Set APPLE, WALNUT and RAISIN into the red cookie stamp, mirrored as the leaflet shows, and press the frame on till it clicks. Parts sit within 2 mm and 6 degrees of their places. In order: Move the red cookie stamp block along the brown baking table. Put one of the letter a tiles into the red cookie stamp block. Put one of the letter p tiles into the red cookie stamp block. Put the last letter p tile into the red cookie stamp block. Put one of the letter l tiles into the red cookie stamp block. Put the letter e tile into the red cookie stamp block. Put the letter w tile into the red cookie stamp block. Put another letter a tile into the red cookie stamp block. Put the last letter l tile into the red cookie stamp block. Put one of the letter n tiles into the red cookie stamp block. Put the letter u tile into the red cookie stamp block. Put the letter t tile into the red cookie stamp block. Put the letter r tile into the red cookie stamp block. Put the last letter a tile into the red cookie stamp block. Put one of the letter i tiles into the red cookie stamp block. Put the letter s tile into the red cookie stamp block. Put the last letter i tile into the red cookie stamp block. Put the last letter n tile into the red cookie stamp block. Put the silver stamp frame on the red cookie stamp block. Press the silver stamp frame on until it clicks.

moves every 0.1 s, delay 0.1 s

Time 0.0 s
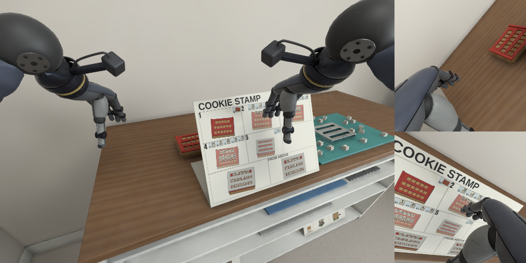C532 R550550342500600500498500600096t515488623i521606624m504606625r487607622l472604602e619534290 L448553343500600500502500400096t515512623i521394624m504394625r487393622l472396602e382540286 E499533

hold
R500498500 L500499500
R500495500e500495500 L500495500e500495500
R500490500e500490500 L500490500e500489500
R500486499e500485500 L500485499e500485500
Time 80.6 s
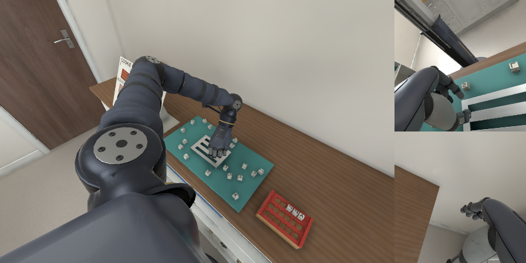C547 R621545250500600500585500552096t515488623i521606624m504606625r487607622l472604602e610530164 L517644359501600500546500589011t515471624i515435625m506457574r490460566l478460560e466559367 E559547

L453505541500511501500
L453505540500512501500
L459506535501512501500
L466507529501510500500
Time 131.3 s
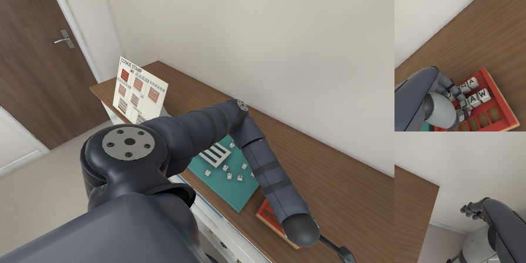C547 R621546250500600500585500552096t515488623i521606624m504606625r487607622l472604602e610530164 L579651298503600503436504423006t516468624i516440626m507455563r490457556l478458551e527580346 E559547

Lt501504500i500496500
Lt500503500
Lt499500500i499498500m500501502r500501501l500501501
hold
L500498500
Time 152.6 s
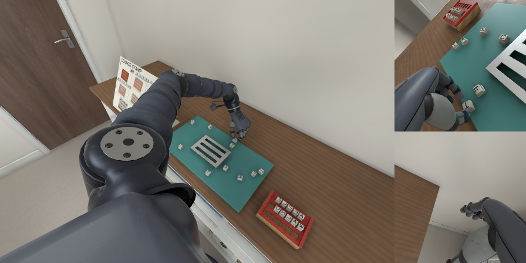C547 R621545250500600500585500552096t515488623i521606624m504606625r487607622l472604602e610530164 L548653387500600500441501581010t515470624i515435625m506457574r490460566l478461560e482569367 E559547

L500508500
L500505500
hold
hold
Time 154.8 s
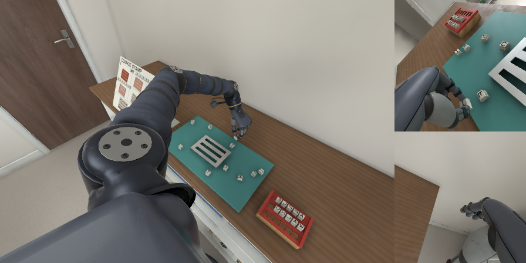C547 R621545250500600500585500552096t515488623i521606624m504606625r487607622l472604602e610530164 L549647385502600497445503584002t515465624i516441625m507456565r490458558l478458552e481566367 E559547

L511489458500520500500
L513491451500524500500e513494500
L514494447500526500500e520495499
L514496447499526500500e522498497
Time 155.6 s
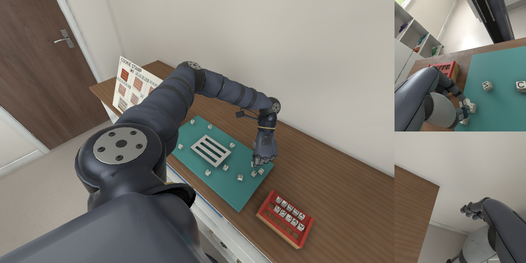C547 R621545250500600500585500552096t515488623i521606624m504606625r487607622l472604602e610530164 L559641342499600497516503599002t515465624i516441626m507456563r490458557l478458552e495562366 E559547

L514501447499526500500e540503485
L513502448500525500500e541502482
L511503453500522500500e538501481
L509504461499519500500
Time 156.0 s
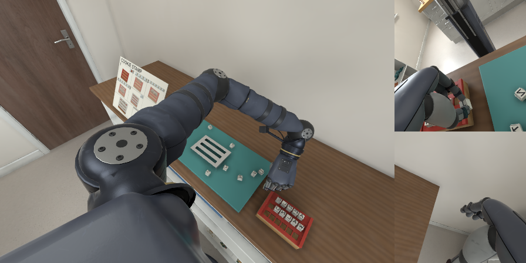C547 R621546250500600500585500552096t515488623i521606624m504606625r487607622l472604602e610530164 L565643318498600497553504585002t515465624i516441626m507456563r490458557l478458552e512565359 E559547

L507505473499513500500t502487496m500499499r500499499l500500499
L504506483500508500500
L502504492500504500500
L500502497500502500500
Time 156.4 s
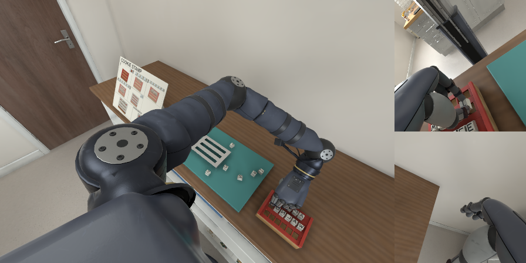C547 R621545250500600500585500552096t515488623i521606624m504606625r487607622l472604602e610530164 L568645308497600497567504574003t515465624i516441626m507455563r490457556l478458551e523567353 E559547

L500501500
hold
L500500500
hold
L500501500
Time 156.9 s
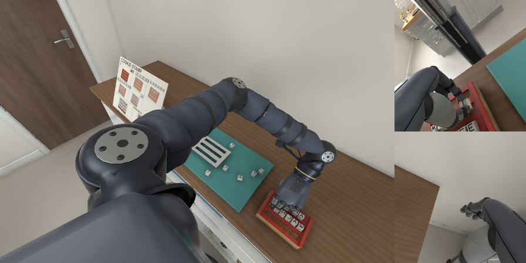C547 R621545250500600500585500552096t515488623i521606624m504606625r487607622l472604602e610530164 L568645307497600497568504573003t515465624i516441626m507455563r490457556l478458551e524567352 E559547

L500504500500498500500
L501508500500497499500
L500509501
L500507500500499500500
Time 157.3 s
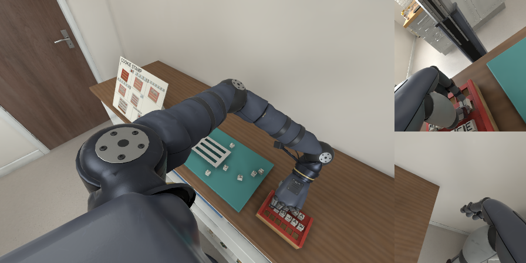C547 R621545250500600500585500552096t515488623i521606624m504606625r487607622l472604602e610530164 L569648307498600497566504575003t515465624i516441626m507455563r490457556l478458551e524568352 E559547

L500506500
L500504500
L500504500
L500503500
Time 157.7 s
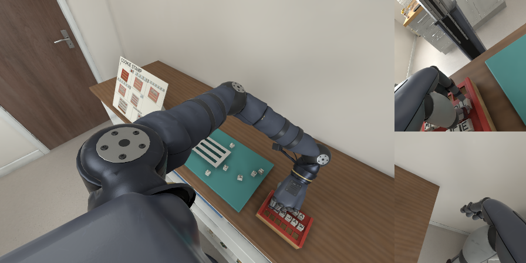C547 R621545250500600500585500552096t515488623i521606624m504606625r487607622l472604602e610530164 L569650307498600497566504575003t515465624i516441626m507455563r490457556l478458551e524570351 E559547

L500502500
hold
hold
Lt502490497i501509497
Lt501497499i501503499
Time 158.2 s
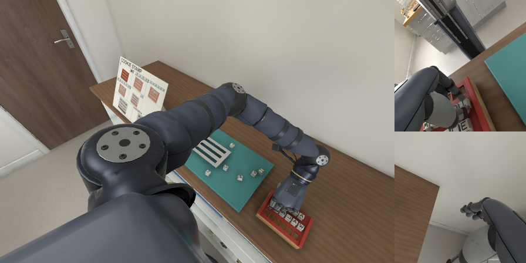C547 R621545250500600500585500552096t515488623i521606624m504606625r487607622l472604602e610530164 L569651307498600497566504575003t515465624i516441626m507455563r490457556l478458551e524571351 E559547

Lt500501500i500499500
Lt500502500i500498500
Lt500503500i499497500
Lt500504500i499496500
Lt500504500
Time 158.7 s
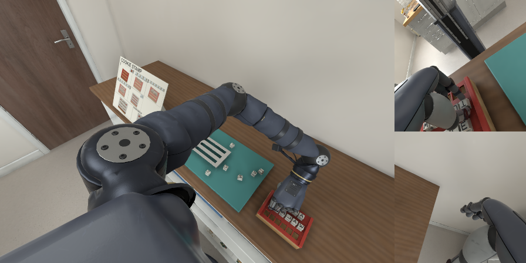C547 R621545250500600500585500552096t515488623i521606624m504606625r487607622l472604602e610530164 L569651307498600497566504575007t515468624i516438626m507455563r490457556l478458551e524570351 E559547

Lt500502500i500497500m500500501
L500498499i500499500m500500502r500501502l500501501
L499490499502500499500
L499483501503500497500m500503504r500502506l501502505e497484506
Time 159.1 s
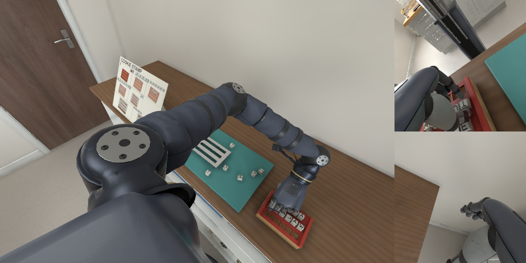C547 R621545250500600500585500552096t515488623i521606624m504606625r487607622l472604602e610530164 L569650307498600498566503575011t515470624i516435626m507455564r490457557l478459551e524570351 E559547

L498485507502498498500m500501504r500501504l501501504
L495492515501494500500m499501507
L492496525500490500500r500500502l501502503
L490498536499487500500m500500505r500500502
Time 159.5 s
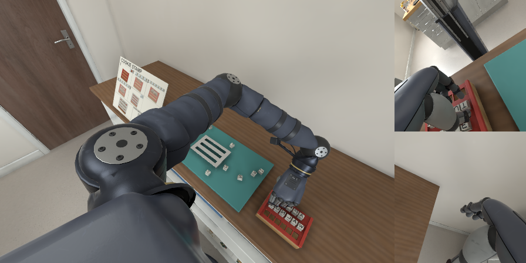C547 R621546250500600500585500552096t515488623i521606624m504606625r487607622l472604602e610530164 L567645312500600501561500579010t515471624i516435626m506457570r490459561l478460555e521566355 E559547

L486499547499484500500r500500502l501501503e466495518
L483499553500481500500m500500502r500500502e462493518
L482499555500481500500r500500502e462496515
L481499555500481500500l500499501e464498512
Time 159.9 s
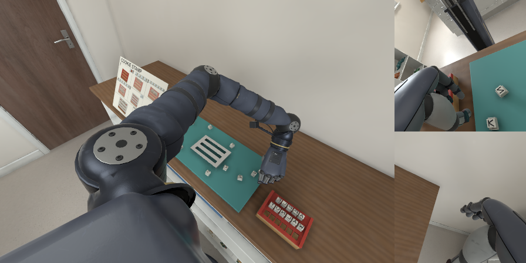C547 R621546250500600500585500552096t515488623i521606624m504606625r487607622l472604602e610530163 L561644333500600500538500592010t515471624i516435626m506457573r490459564l479462558e506564362 E559547

L480499554501481500500m500500501r500501501e466497509
L479501553501481500500r500501501e469499507
L478501553500481500500e472499505
L476500553500481500500e475500504
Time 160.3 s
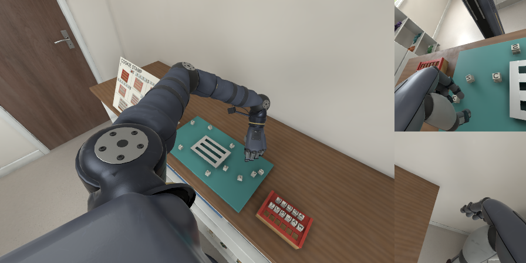C547 R621546250500600500585500552096t515488623i521606624m504606625r487607622l472604602e610530163 L552645357500600500509500600010t515471624i516435626m506457574r490460566l479461559e491563367 E559547

L475500552500481500500e476501502
L473501551500480500500e479501501
L472502550501480501500e483502500
L471503549501480501500e488503500
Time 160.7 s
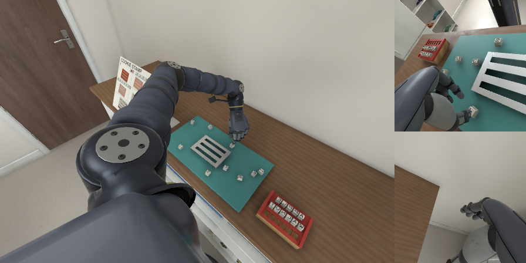C547 R621545250500600500585500552096t515488623i521606624m504606625r487607622l472604602e610530163 L540645381500600500479500598010t515471624i516435626m506457574r490460566l479461559e480563368 E559547

L469503548500479500500e489505499
L468504546500479500500e493508499
L470505540501481500500e496508499
L475506532501484500500e499510498
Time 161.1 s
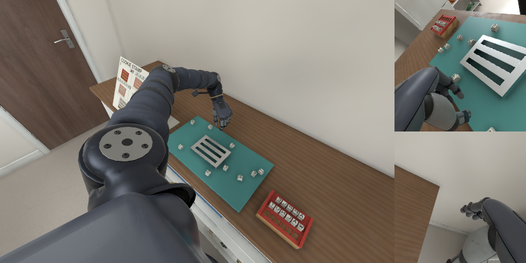C547 R621546250500600500585500552096t515488623i521606624m504606625r487607622l472604602e610530163 L526646401500600499449501586010t515471624i516435626m506457574r490460566l479461559e476566367 E559547

L482507522501489500500e502512498
L488508513501493500500
L494505507
L498503502500499500500
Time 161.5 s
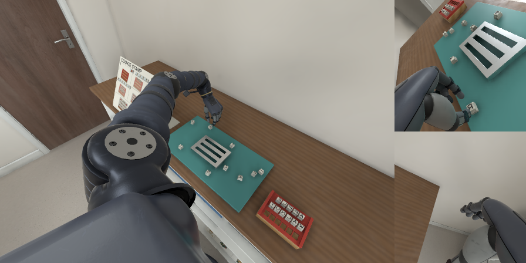C547 R621546250500600500585500552096t515488623i521606624m504606625r487607622l472604602e610530163 L518649410500600500436500577010t515471624i516435626m506457574r490460566l479461559e476571366 E559547

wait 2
L500500500
hold
L500501500
L500505500500499501500
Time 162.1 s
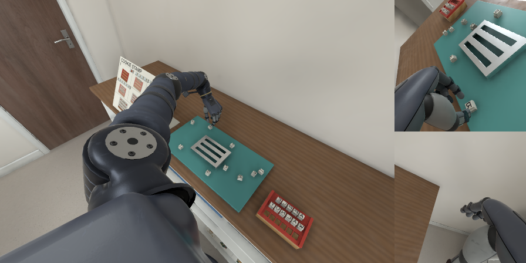C547 R621546250500600500585500552096t515488623i521606624m504606625r487607622l472604602e610530164 L518650411500600500436500577010t515471624i516435626m506457574r490460566l479461559e477572366 E559547

L500510500
L500512500
L501510499
L500507499
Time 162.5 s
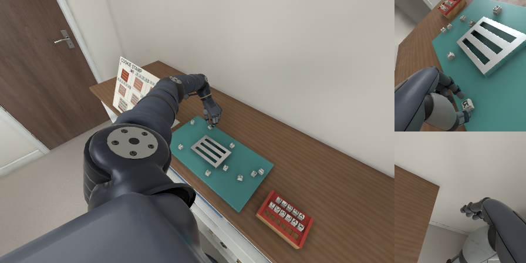C547 R621546250500600500585500552096t515488623i521606624m504606625r487607622l472604602e610530164 L518653411500600500435500576010t515471624i516435626m506457574r490460566l479461559e480575365 E559547

L500505500
hold
hold
hold
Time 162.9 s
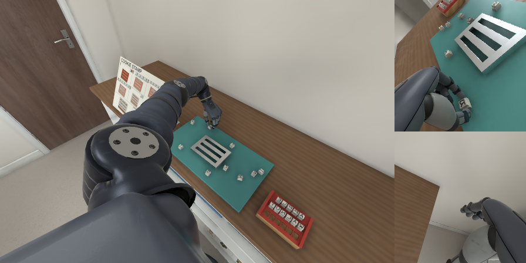C547 R621546250500600500585500552096t515488623i521606624m504606625r487607622l472604602e610530164 L518656410500600500435500576010t515471624i516435626m506457574r490460566l479461559e482577365 E559547

Lt500496500i500506500
hold
Lt500496500i500506499
Lt500498499
Lt500493498i501508497m500500498r500500499l500500499
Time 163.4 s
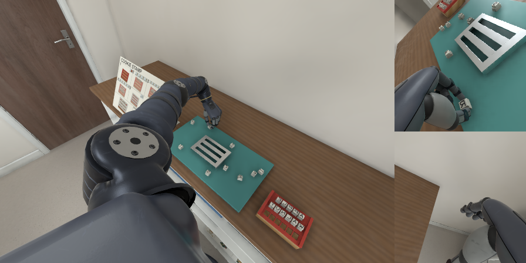C547 R621546250500600500585500552096t515488623i521606624m504606625r487607622l472604602e610530164 L518656411500600500435500576006t515469625i515439626m506457574r490460566l479461559e482577365 E559547

Lm500500497r500500497l500500498
Lt501492498i501507498m500500497l500500497
Lm500500497r500500497
Lm500500497r500499498l501499498
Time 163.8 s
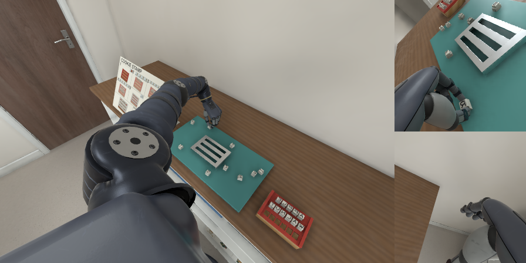C547 R621546250500600500585500552096t515488623i521606624m504606625r487607622l472604602e610530164 L518656411500600500435500576004t515468624i516442625m506456572r490460563l479461557e482577365 E559547

Lm500500497r500499498
hold
L500496500
L499486500
